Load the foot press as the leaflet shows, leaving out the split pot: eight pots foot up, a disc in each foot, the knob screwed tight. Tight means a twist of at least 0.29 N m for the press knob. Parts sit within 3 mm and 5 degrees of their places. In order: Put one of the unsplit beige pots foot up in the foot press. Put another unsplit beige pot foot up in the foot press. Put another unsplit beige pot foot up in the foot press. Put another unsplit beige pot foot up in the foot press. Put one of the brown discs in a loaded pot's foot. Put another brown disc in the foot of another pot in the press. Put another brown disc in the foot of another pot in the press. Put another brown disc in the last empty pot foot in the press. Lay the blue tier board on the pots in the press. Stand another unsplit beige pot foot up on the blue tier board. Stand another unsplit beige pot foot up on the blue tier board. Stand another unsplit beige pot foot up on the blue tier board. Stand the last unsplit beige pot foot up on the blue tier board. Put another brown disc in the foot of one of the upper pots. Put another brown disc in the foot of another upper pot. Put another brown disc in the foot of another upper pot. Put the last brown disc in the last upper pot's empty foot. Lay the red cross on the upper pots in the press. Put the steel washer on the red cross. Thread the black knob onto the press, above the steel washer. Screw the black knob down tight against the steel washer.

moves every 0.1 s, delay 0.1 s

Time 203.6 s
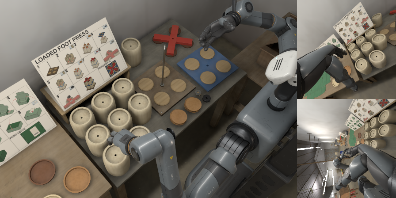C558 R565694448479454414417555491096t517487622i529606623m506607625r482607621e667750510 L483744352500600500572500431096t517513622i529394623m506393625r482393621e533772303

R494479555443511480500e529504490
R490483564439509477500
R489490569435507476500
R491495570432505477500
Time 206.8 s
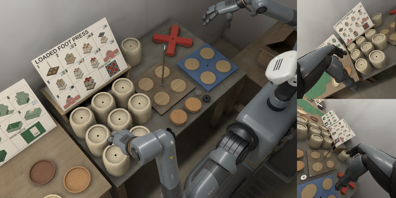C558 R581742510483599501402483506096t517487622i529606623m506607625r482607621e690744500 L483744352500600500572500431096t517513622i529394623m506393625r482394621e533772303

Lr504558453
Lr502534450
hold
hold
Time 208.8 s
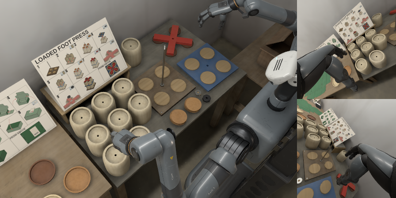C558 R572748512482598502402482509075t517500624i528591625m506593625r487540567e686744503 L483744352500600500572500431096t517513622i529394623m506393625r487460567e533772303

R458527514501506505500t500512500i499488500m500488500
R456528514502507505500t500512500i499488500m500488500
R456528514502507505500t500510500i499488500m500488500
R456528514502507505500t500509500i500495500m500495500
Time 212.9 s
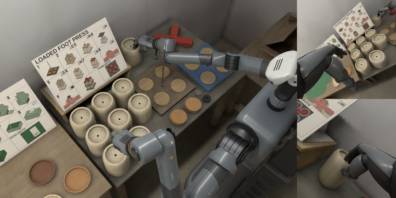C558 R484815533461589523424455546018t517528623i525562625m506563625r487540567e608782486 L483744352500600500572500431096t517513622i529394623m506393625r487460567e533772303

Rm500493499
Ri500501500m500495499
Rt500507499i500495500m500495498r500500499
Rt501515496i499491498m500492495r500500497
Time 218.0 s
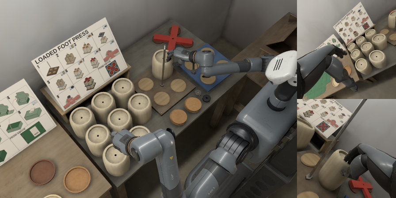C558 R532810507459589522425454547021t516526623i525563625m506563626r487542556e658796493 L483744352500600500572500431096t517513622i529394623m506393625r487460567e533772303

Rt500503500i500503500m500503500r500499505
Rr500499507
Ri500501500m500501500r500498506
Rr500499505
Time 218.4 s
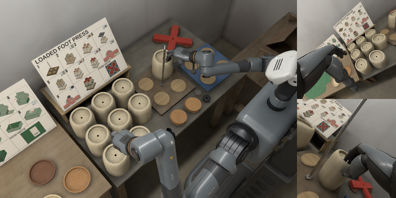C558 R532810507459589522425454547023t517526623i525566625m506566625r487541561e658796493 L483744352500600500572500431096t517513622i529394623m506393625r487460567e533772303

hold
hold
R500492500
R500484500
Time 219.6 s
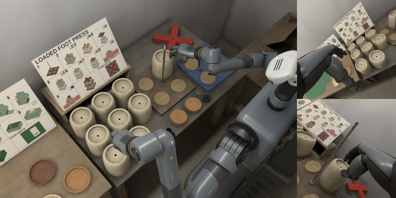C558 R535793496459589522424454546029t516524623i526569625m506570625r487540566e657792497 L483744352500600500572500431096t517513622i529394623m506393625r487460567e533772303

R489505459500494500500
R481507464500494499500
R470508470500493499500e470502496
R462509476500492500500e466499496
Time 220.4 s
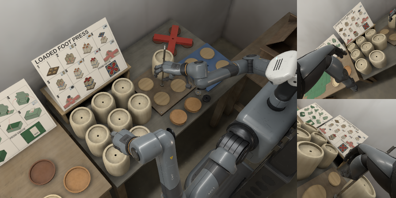C558 R513798470457589514416455530029t516524623i526569625m506570625r487540566e634795491 L483744352500600500572500431096t517513622i529394623m506393625r487460567e533772303

R451509494500493501500
R452509494500492501500
R457508495500493500500
R464508496499494500500
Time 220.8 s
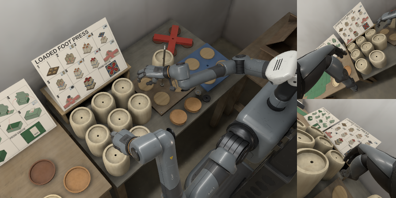C558 R492802466456589510413455520029t516524623i526569625m506570625r487540566e618790487 L483744352500600500572500431096t517513622i529394623m506393625r487460567e533772303

R474507498499496501500
R483505500500498501500
R492502501500499501500
R497501501
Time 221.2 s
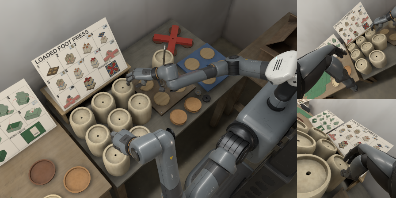C558 R480805464456590507412455514029t516524623i526569625m506570625r487540566e609787482 L483744352500600500572500431096t517513622i529394623m506393625r487460567e533772303

hold
hold
hold
R501508500
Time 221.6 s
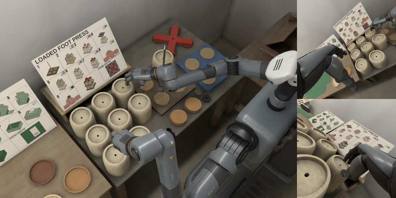C558 R479805464455589506412455514029t516524623i526569625m506570625r487540566e609787482 L483744352500600500572500431096t517513622i529394623m506393625r487460567e533772303

R501515500
R500519501500499500500
R500517501
R501515500
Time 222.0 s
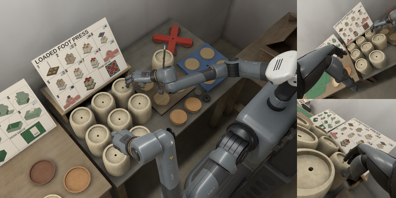C558 R479811464455589506412455514029t516524623i526569625m506570625r487540566e609789481 L483744352500600500572500431096t517513622i529394623m506393625r487460567e533772303

R501512500
R500506500
hold
hold
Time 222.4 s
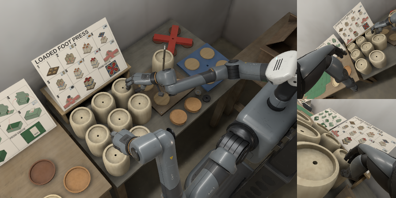C558 R479815464455589506412455513029t516524623i526569625m506570625r487540566e610791479 L483744352500600500572500431096t517513622i529394623m506393625r487460567e533772303

Rt500503500i500498500m500497500
Rt500505500i500495500m500495500
Rm500495500
Rt500504500i500495500m500495500
Rt500499500i500495500m500495500
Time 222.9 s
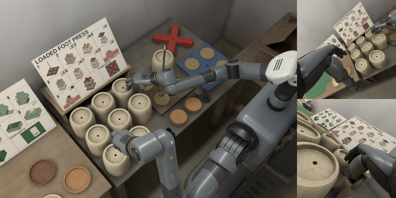C558 R479815464455589506412455513020t516528623i525565625m506565625r487540566e610791479 L483744352500600500572500431096t517513622i529394623m506393625r487460567e533772303

Ri500495500m500494500
Ri500495500m500494499
Ri500500499m500493499
Ri500501500m500493499
Rm500493499
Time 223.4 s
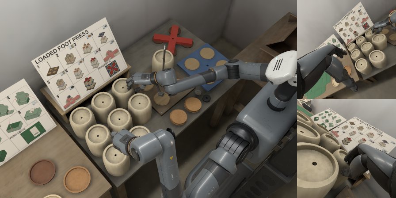C558 R479815464455589506412455513018t516527624i525561625m506561625r487540566e610791479 L483744352500600500572500431096t517513622i529394623m506393625r487460567e533772303

Rm500492499
Rt501504500i500498500m500495498
Rt501511498i500494498m500492496r500501498
Rt502518495i499491497m500489494r500500497
Rt502519493i499490496m500487493r500500497
Rt502520494i499490497m500486494r500500497
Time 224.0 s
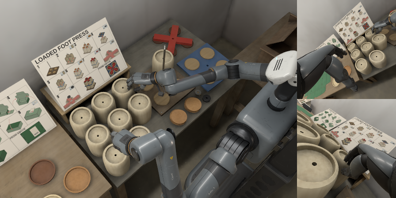C558 R479814464455589506412454513014t517529623i525560624m506559626r487540565e610791479 L483744352500600500572500431096t517513622i529394623m506393625r487460567e533772303

Rr500500497
Rt502518495m500486494r500500497
Rt502518494r500500497
hold
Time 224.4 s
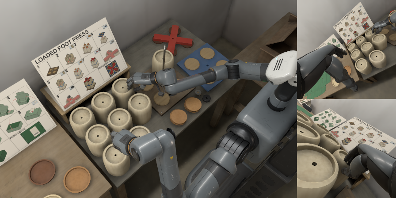C558 R479814464455589506412454513012t517531623i525560625m506559626r487540561e610791480 L483744352500600500572500431096t517513622i529394623m506393625r487460567e533772303

R500501500r500501497e500498502
R500497501e500496503
R500491501e500495504
R501484500500501501500r500501499e499494504
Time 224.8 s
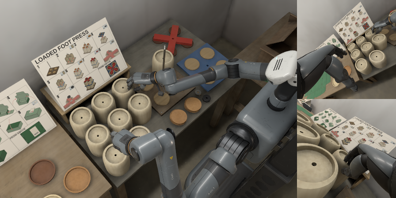C558 R479814464456589506412455514012t516530623i525559625m506558626r487541557e610790480 L483744352500600500572500431096t517513622i529394623m506393625r487460567e533772303

R503480500500503501500
R505480501500506501500
R510483504500509501500
R515485507500512501500
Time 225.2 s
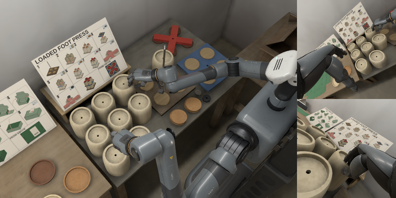C558 R481807465456589509413455519012t516530623i525559625m506558626r487542557e610788481 L483744352500600500572500431096t517513622i529394623m506393625r487460567e533772303

R520489510500514500500
R522490511501514500500
R525493512501516500500
R526496514500517500500
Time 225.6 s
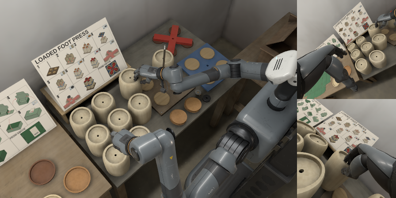C558 R489802470458589518419455536012t516530623i525559625m506558626r487542557e613792481 L483744352500600500572500431096t517513622i529394623m506393625r487460567e533772303

R526501515500517500500e509509500
R525504516501517500500e508507500
R522506516501516500500
R517506513501513500500
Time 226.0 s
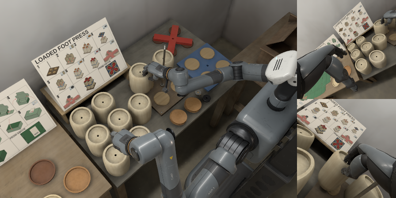C558 R500803477464589527430455556012t516530623i525559625m506558626r487542557e617796481 L483744352500600500572500431096t517513622i529394623m506393625r487460567e533772303

R512505510501510500500
R508503507501507500500
hold
R502500501500501500500
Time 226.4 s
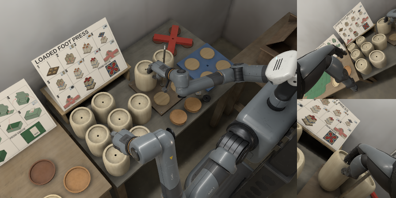C558 R505806481468589532438455564012t516530623i525559625m506558626r487542557e619798480 L483744352500600500572500431096t517513622i529394623m506393625r487460567e533772303

hold
hold
Rm500489495r500501500
hold
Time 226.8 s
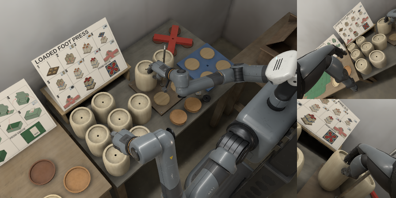C558 R505806481469590532438456565012t516530623i525559625m506558626r487542557e619798480 L483744352500600500572500431096t517513622i529394623m506393625r487460567e533772303

hold
hold
hold
R501498500
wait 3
R500502499502500501500
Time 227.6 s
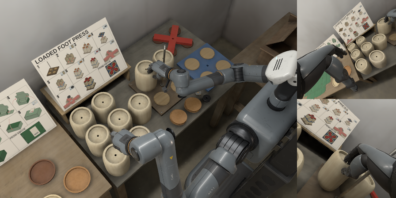C558 R505806481469590532438456565012t516530623i525559625m506558626r486543557e619798480 L483744352500600500572500431096t517513622i529394623m506393625r487460567e533772303

R500505499
R500506499501500501500
R500505500501500501500
R500505500
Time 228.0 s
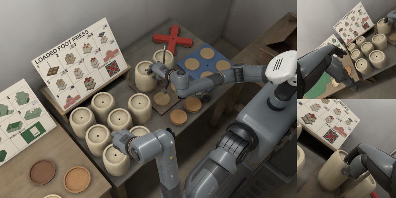C558 R505808481468589533438454564012t516530623i525559625m506558626r486543557e619798479 L483744352500600500572500431096t517513622i529394623m506393625r487460567e533772303

R501505500
hold
R501502500500500500500t501515496i499493498m500491496
R500502500t500505499i500498499m500497499
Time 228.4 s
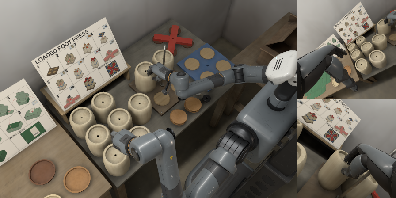C558 R505809481468589533439454564012t516530623i525559625m506558626r486543557e620799479 L483744352500600500572500431096t517513622i529394623m506393625r487460567e533772303

Rt500499500i500501500m500501500
Rt500499500m500501500
Rt500498500i500501500m500501500
Rt500497500i500501500m500501500
Rt500495500i500503499m500503499
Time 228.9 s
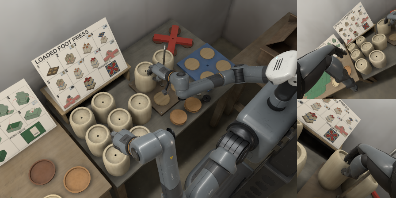C558 R505810481468589533439454564016t516529623i525562625m506561627r486543557e620799479 L483744352500600500572500431096t517513622i529394623m506393625r487460567e533772303

Ri500503499m500504499
Rt500499500i500503499
Rt500503500i500502500m500503500r500499502
Rm500503499r500499505
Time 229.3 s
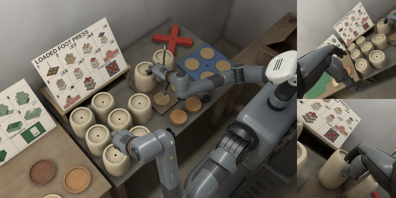C558 R505810481468589533439454564024t516524623i525565624m506565626r486543557e620799479 L483744352500600500572500431096t517513622i529394623m506393625r487460567e533772303

Rm500501499r500499505
Rr500499505
Rr500499505
Rr500499504
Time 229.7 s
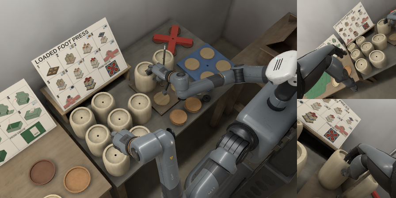C558 R505810481468589533439454564023t516527623i525566624m506567625r487541562e620799479 L483744352500600500572500431096t517513622i529394623m506393625r487460567e533772303

R500498500
R500492500
R500485500
R500480499e495493504
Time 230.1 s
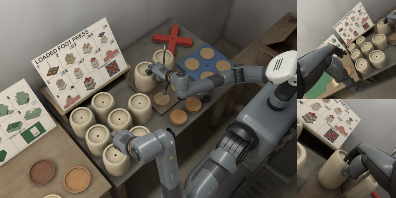C558 R505808481468589533439454564022t516527623i525566624m506567625r487541566e619799479 L483744352500600500572500431096t517513622i529394623m506393625r487460567e533772303

R500477496t501497501i500503501m500503500r500500501
R499476490500496500500
R499478481500492500500t500497500i500503500
R499481471500489500500
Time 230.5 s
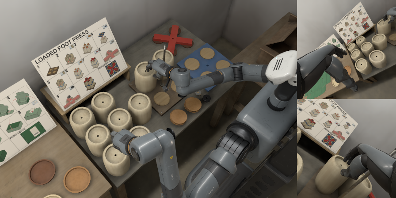C558 R505799479467589532437454563027t517525624i525568625m506569625r487540567e617796480 L483744352500600500572500431096t517513622i529394623m506393625r487460567e533772303

R498488462499486500500
R498498457499484499500e499501498
R498507455500484499500e501503498
R497513456500484500500e502505497
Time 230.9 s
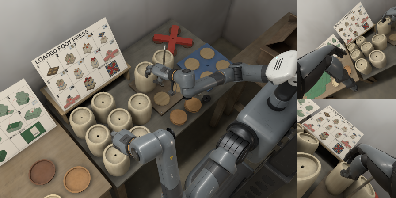C558 R504794464462589525426454549029t517524623i526570625m506569625r487541567e616796479 L483744352500600500572500431096t517513622i529394623m506393625r487460567e533772303

R497517458499484500500e503506496
R497517463499485500500
R497515470499488500500
R497512478499493500500
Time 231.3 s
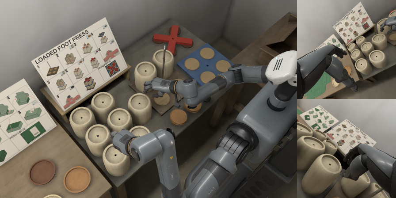C558 R503800445457589515417454531029t517524623i526570625m506569625r487541567e617798478 L483744352500600500572500431096t517513622i529394623m506393625r487460567e533772303

R498508486
R499504492
hold
R500500500
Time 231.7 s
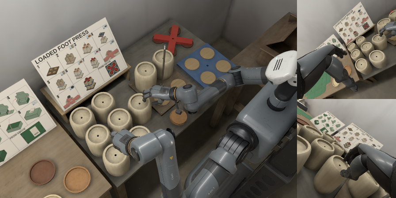C558 R502804438456589512415455526029t517524623i526570625m506569625r487541567e616800475 L483744352500600500572500431096t517513622i529394623m506393625r487460567e533772303

hold
hold
R500508500
R500517500
R501520500501499500500
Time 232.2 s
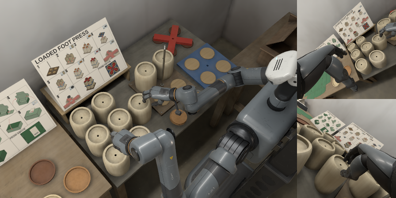C558 R502807438456589512415455526029t517524623i526570625m506569625r487541567e616800475 L483744352500600500572500431096t517513622i529394623m506393625r487460567e533772303

R501518500
R500516500e504502501
R500512500
R500507500
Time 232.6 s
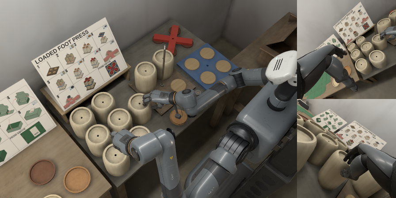C558 R502814438456589512415454525029t517524623i526570625m506569625r487541567e619802475 L483744352500600500572500431096t517513622i529394623m506393625r487460567e533772303

hold
hold
Rt500504500i500498500m500497500
Rt500506500i500495500m500495500
Rm500495500
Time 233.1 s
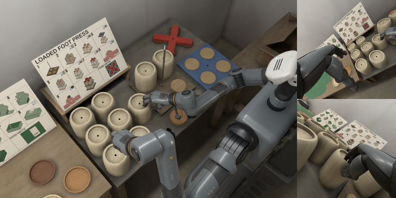C558 R502815438456589512415454525026t517526623i526569625m506568625r487541567e619802475 L483744352500600500572500431096t517513622i529394623m506393625r487460567e533772303

Rt500504500i500495500m500494500
Rt500499500i500495500m500494500
Ri500495500m500493499
Ri500495500m500492499
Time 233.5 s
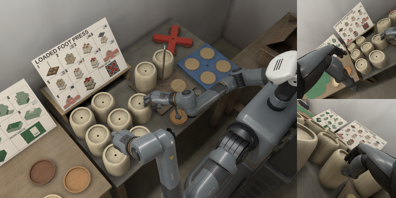C558 R502815438456589512415454525019t516528624i525563625m506564626r487541567e619802475 L483744352500600500572500431096t517513622i529394623m506393625r487460567e533772303

Ri500500499m500492499
Ri500501500m500492499
Rm500491498
Rm500490498
Rt501504499i500498499m500494497 L500500500
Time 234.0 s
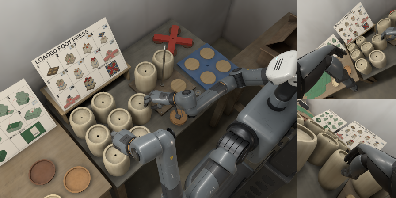C558 R502814438455589513415454525018t516527624i525562625m506560627r487541567e619802475 L483744352500600500572500431096t517513622i529394623m506393625r487460567e533772303

Rt501512497i500494498m500491495r500500498
Rt502519494i499491497m500488493r500500497
Rt502520494i499490497m500486494
Rr500500497
Rr500500497
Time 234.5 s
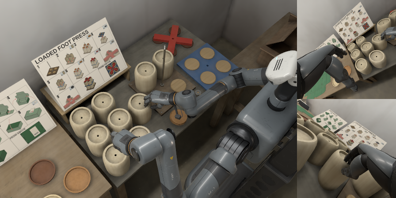C558 R502814438455589512415454525013t516530623i525560624m506559626r487541564e619802475 L483744352500600500572500431096t517513622i529394623m506393625r487460567e533772303

Rr500500497
Rr500500497
hold
R500500501r500501497
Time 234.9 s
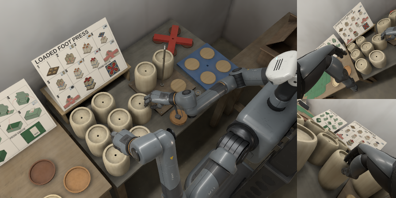C558 R502814438456589512415454525012t516531623i525560624m506559626r487541560e619802475 L483744352500600500572500431096t517513622i529394623m506393625r487460567e533772303

R500497501
R500489501
R501481500m500488494r500501498
R505474502
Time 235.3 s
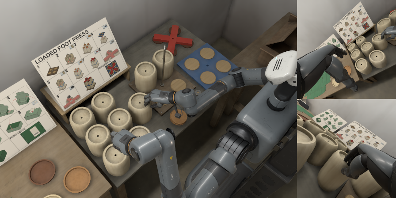C558 R502812438456589512414455525012t516530623i525560624m506558626r487542558e618801475 L483744352500600500572500431096t517513622i529394623m506393625r487460567e533772303

R511470504500501500500
R520468509500504500500e504495509
R529468512500507500500e508497510
R538472516501512501500e512503507
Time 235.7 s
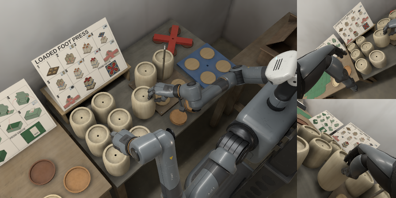C558 R508799441457589513415455528012t517530623i525560624m506558626r486542556e618800477 L483744352500600500572500431096t517513622i529394623m506393625r487460567e533772303

R545480519501516500500e516507503
R547489522500518500500e519509502
R547496525501518500500e522509503
R545504528501518500500e526510503
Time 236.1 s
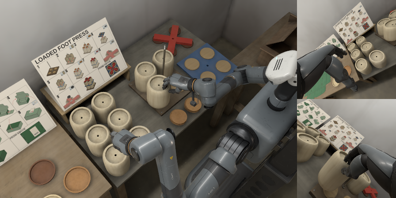C558 R527792450461589522424455547012t517530623i525560624m506557626r486542556e625802480 L483744352500600500572500431096t517513622i529394623m506393625r487460567e533772303

R542511531501519500500e529509503
R537516534501519499500e531508503
R532519536501518499500e531505503
R525519536501514500500e530503505
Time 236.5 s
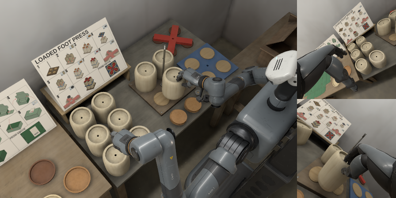C558 R544797465469589532439455565012t517530623i525560624m506557626r486542556e638806481 L483744352500600500572500431096t517513622i529394623m506393625r487460567e533772303

R518518533501510500500e527501505
R512513525501506500500e521499504
R507508516e515497504
R503504508
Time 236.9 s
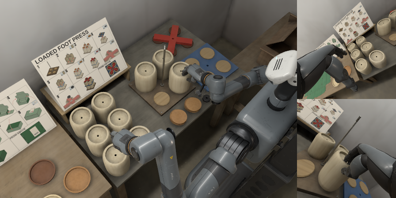C558 R550804478473589536447455572012t517530623i525560624m506557626r486542556e649806483 L483744352500600500572500431096t517513622i529394623m506393625r487460567e533772303

R501501503
hold
hold
Ri499490496m500490495
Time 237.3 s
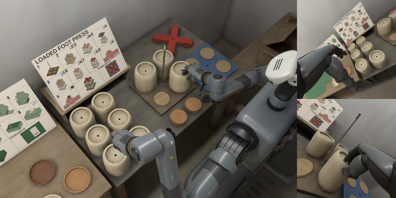C558 R551805479474589536447455572012t517530623i525560624m506557626r486542556e652806484 L483744352500600500572500431096t517513622i529394623m506393625r487460567e533772303

hold
hold
R499502499501500501500
R499505498502500502500
